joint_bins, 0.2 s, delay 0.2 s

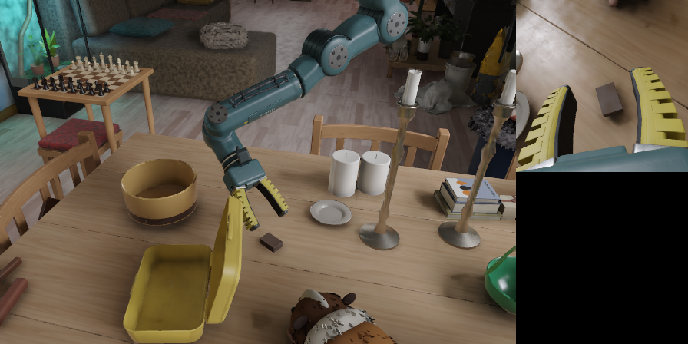R joints 47 -26 82 18 54 -89 71, 319 -121 66, 49 65 -57, 80 -60 0, 62. Torso joints 316. Base. Camera 998 40 632, -81 -22 -54, -27 96 1

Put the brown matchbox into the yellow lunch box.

122 137 112 125 130 138 123 129 128 128 128 128
